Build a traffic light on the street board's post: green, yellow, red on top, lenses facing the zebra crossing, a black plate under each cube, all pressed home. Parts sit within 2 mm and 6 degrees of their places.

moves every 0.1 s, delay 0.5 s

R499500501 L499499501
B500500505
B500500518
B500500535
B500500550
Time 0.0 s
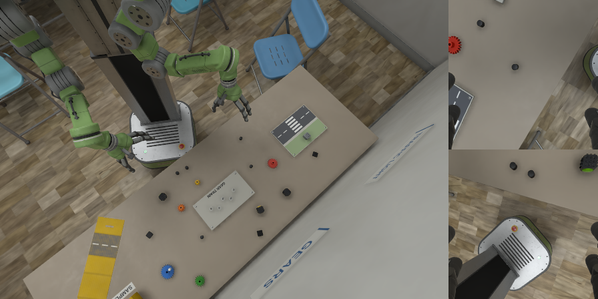C573 R416737320533594506449523417126t518426647i518574647m482574647r482426647e354703376 L509737365511594468411523538126t518574647i518426647m482426647r482574647e434710404

B500500561
R500499501 L500500501 B500500566
B500500565
B500500558
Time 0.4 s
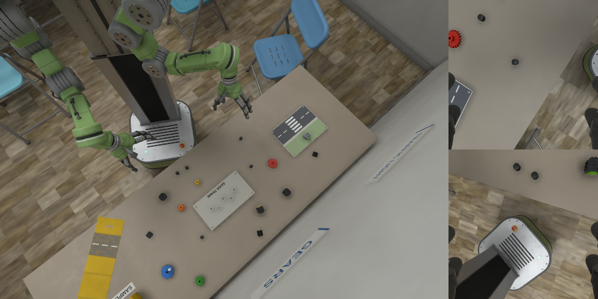C573 R419737321533594508452524416126t518426647i518574647m482574647r482426647e355703375 L510737369512594469409523535126t518574647i518426647m482426647r482574647e434710405

B500500547
B500500533
B500500516
hold
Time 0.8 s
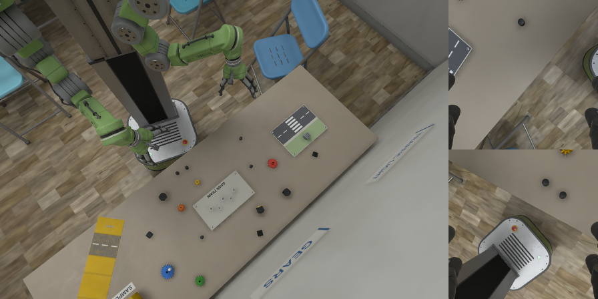C573 R436737328530594514468523408126t518426647i518574647m482574647r482426647e362703369 L516737392518594472404523518126t518574647i518426647m482426647r482574647e435710413

hold
hold
hold
hold
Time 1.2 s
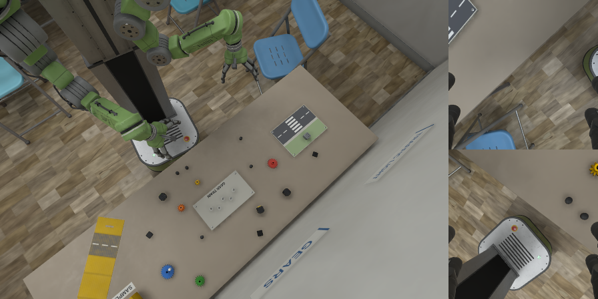C573 R447737334528594517480523405126t518426647i518574647m482574647r482426647e369703365 L518737408521594474403523505126t518574647i518426647m482426647r482574647e435710419

R497502496499501498500t500504500i500496500m500496500r500504500
R494505490498503497500t500510500i500490500m500490500r500510500
R490511482496506494500t500512500i500489500m500489500r500512500
R486517474494509491500t500510500i500489500m500489500r500511500
R483523468493511489500t500507500i500489500m500489500r500511500
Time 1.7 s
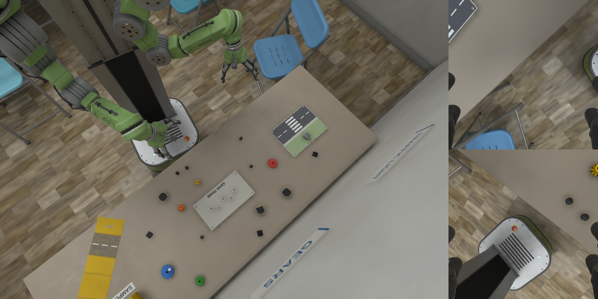C573 R447737334528594517480523405126t518426647i518574647m482574647r482426647e369703365 L518737408521594474403523505126t518574647i518426647m482426647r482574647e435710419

R481526465491512488500t500505500i500489500m500489500r500511500
R480527464489513488500t500505500i500489500m500489500r500511500
R481527464489513488500t500506500i500489500m500489500r500511500
R481527464488513489500t500507500i500489500m500489500r500511500
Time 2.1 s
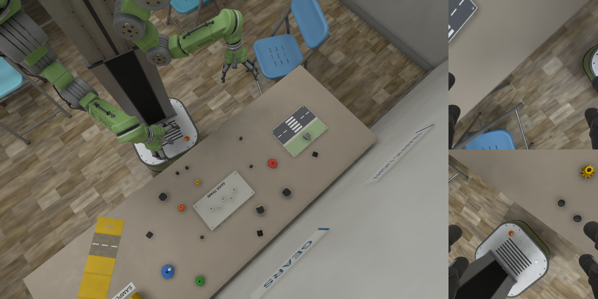C573 R446738331532594514478522405118t518433647i518567647m482567647r482433647e366705367 L518737408521594474403523505126t518574647i518426647m482426647r482574647e435710419

R481527463488513490500t500508500i500489500m500489500r500511500
R481526463487513490500t500509500i500489500m500489500r500511500
R481525464487514491500t500509500i500495500m500495500r500505500
R483522466488513492500t500509500i500495500m500495500r500505500
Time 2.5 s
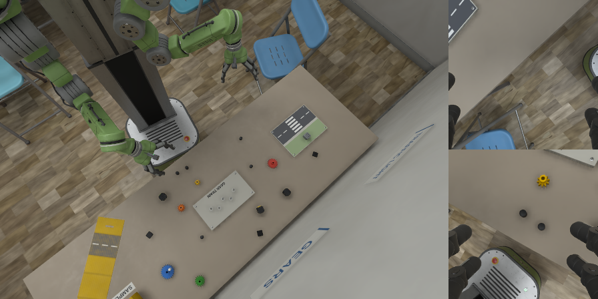C573 R438750314550587495464516408093t518444647i518552647m482552647r482448647e358712374 L518737408521594474403523505126t518574647i518426647m482426647r482574647e435710419

R485519470489511493500t500509500i500496500m500496500r500504500
R489513479491508496500t500503499i500493499m500493499r500507499
R493507488494505498500t500515496i500475493m500475493r500525493
R497503494t500504500i500499500m500499500r500500499
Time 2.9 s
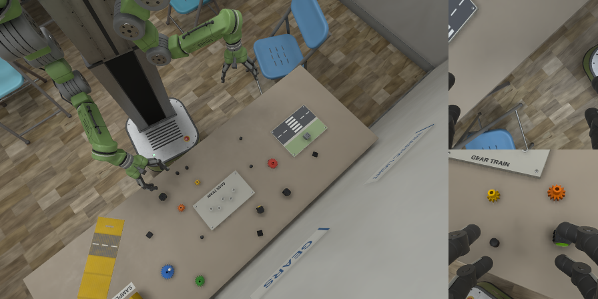C573 R431760299559577475451509413074t518451647i518541647m482541647r482460647e354715381 L518737408521594474403523505126t518574647i518426647m482426647r482574647e435710419

Ri500505501m500505501r500495501
hold
hold
hold
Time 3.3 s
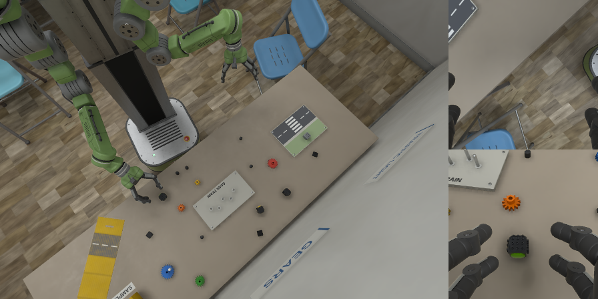C573 R424769284560563452437501422055t518463647i518534647m482534647r482467647e354717383 L518737408521594474403523505126t518574647i518426647m482426647r482574647e435710419

Rr500499500
R501500500
R511503499500500499500
R520507498
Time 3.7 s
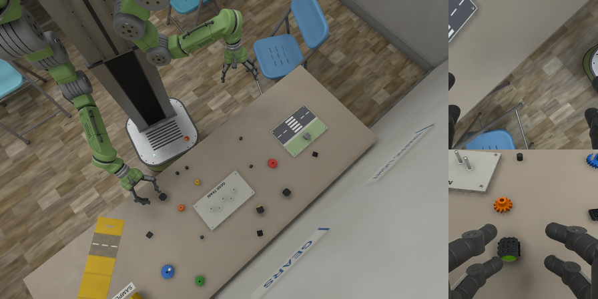C573 R423770282560562449435500424048t518467647i518531647m482531647r482469646e355717383 L518737408521594474403523505126t518574647i518426647m482426647r482574647e435710419

R521513497499500499500
R517518498
R509519499499500499500
R503515500
R500509501
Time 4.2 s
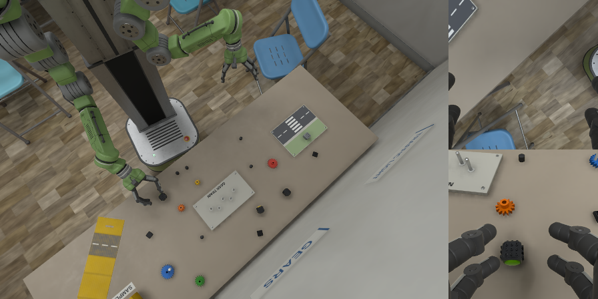C573 R427771282560561449435500424050t518467647i518533647m482533647r482467647e355717382 L518737408521594474403523505126t518574647i518426647m482426647r482574647e435710419

hold
R499500501
hold
hold
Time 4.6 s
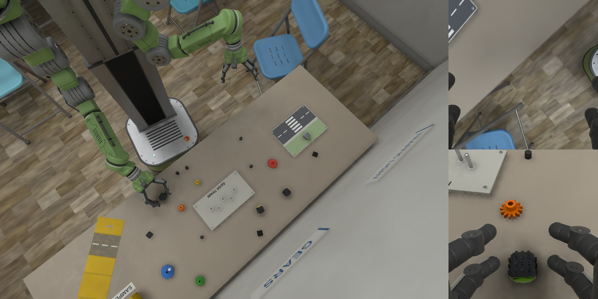C573 R433778281561560448435500424050t518467647i518533647m482533647r482467647e357719377 L518737407521594474403523505126t518574647i518426647m482426647r482574647e435710419

hold
hold
R499499501
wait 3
Rm500488501r500512501
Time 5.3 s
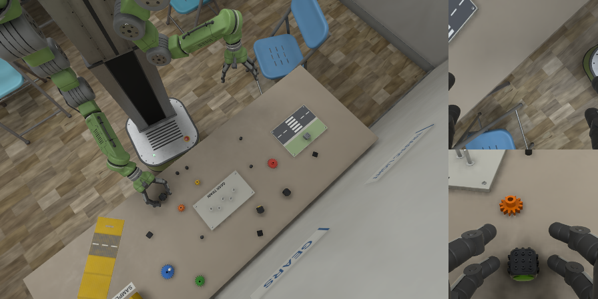C573 R433780281561560448435500424050t518467647i518533647m482533647r482467647e357719376 L518737408521594474403523505126t518574647i518426647m482426647r482574647e435710419

Rm500480495r500520495
Rm500480495r500520495
Rm500481493r500519493
Rm500481493r500519493
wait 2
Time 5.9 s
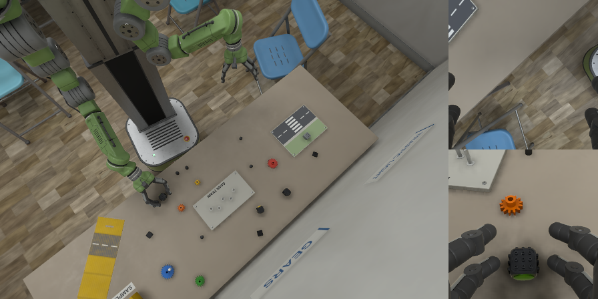C573 R433780281561560448435500424050t518467647i518533647m482531647r482469647e357719376 L518737408521594474403523505126t518574647i518426647m482426647r482574647e435710419

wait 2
R499495500
R499489499
R499481494
R499474488500499500500
R499473477500498500500
R498476467500498500500
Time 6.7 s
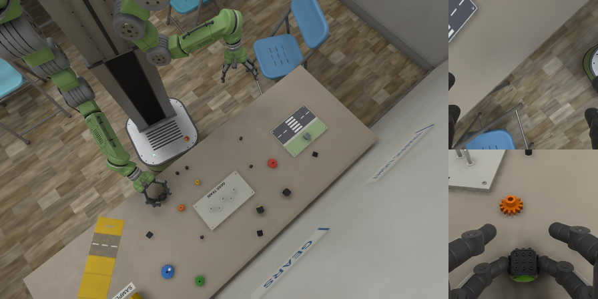C573 R433780281561560448435500424050t518467647i518533647m482522645r482478645e357719376 L518737408521594474403523505126t518574647i518426647m482426647r482574647e435710419

R498485459500498500500
R497494456500497500500
R497501456500497500500
R497506457500498500500
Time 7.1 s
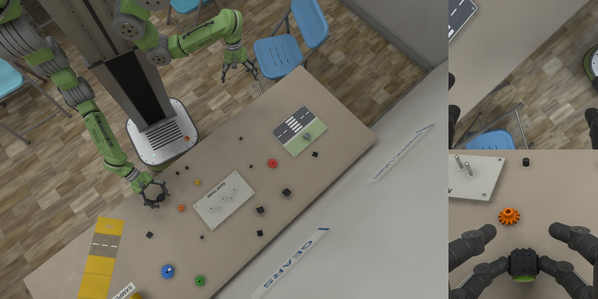C573 R433772278561560449436500423050t518467647i518533647m482522645r482478645e357718376 L518737408521594474403523505126t518574647i518426647m482426647r482574647e435710419

R497508462500498501500
R497508469
R498506479500499500500
R499503488
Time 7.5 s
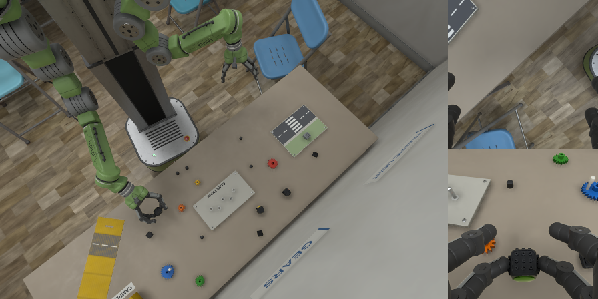C573 R432766264563560450438500421050t518467647i518533647m482522645r482478645e363717363 L518737408521594474403523505126t518574647i518426647m482426647r482574647e435710419

R499501495
hold
R499499501
hold
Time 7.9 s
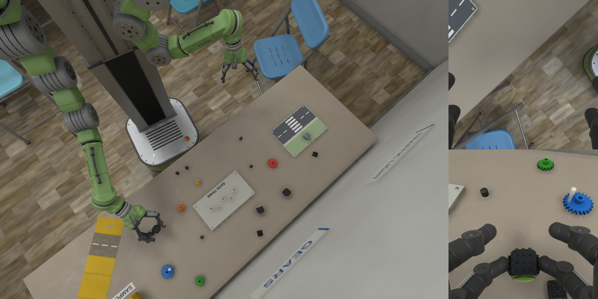C573 R431769244565560453441500419050t518467647i518533647m482522645r482478645e368714346 L518737407521594474403523505126t518574647i518426647m482426647r482574647e435710419

hold
R489501500
R479503499500501500500
R477507498
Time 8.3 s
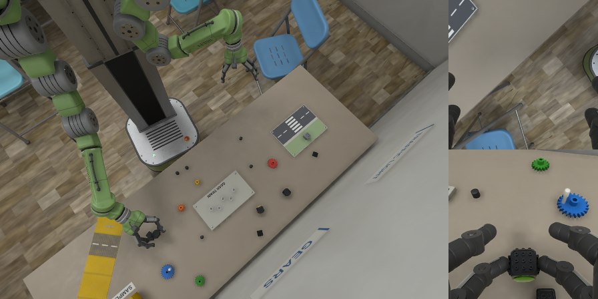C573 R431770241565560454442500419050t518467647i518533647m482522645r482478645e369713341 L518737407521594474403523505126t518574647i518426647m482426647r482574647e435710419

R480510499499501500500
R487512499
R494512500
R498508500
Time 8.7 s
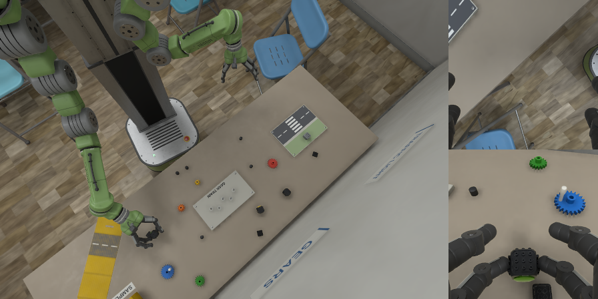C573 R429771241565560454442500419050t518467647i518533647m482522645r482478645e368713342 L518737407521594474403523505126t518574647i518426647m482426647r482574647e435710419

R500505501
R500503501
R500502501
R499502501
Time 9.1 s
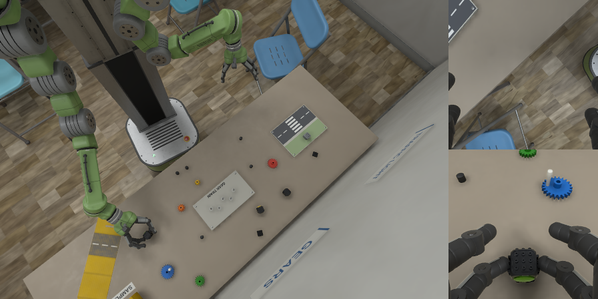C573 R421776240565559452441500419050t518467647i518533647m482522645r482478645e366714342 L518737408521594474403523505126t518574647i518426647m482426647r482574647e435710419

R499503501
hold
hold
R499496502
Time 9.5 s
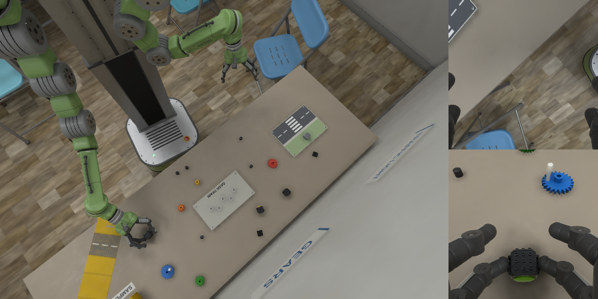C573 R421778240565560452441500419050t518467647i518533647m482522645r482478645e366714341 L518737407521594474403523505126t518574647i518426647m482426647r482574647e435710419

R500489502
R505484501
R510483503
R516486504
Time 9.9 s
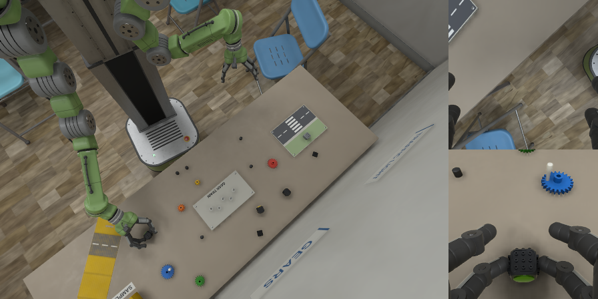C573 R421778240565559452441499420050t518467647i518533647m482521645r482478645e366713340 L518737408521594474403523505126t518574647i518426647m482426647r482574647e435710419

R520491505
R518495504
R513497503
R507498502
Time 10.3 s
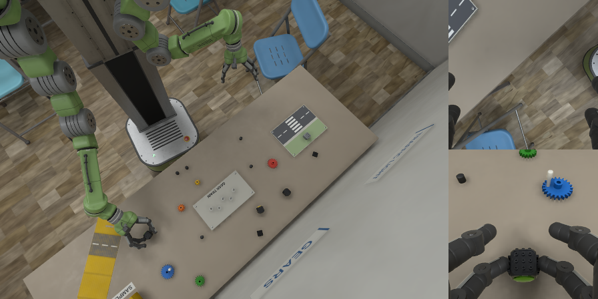C573 R422775240564560452441500420050t518467647i518533647m482521645r482478645e366714342 L518737407521594474403523505126t518574647i518426647m482426647r482574647e435710419

hold
hold
R499494501
R501486503
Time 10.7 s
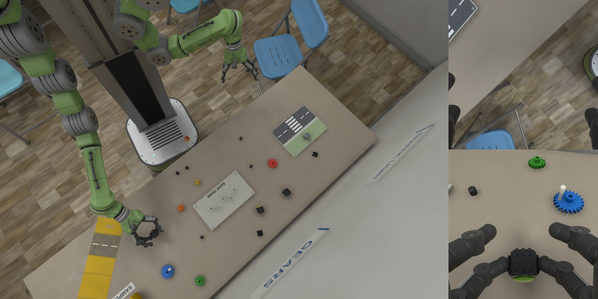C573 R430771242564560452441499420050t518467647i518533647m482521645r482478645e368713343 L518737408521594474403523505126t518574647i518426647m482426647r482574647e435710419

R506475507
R511467513
R516468520
R519475523
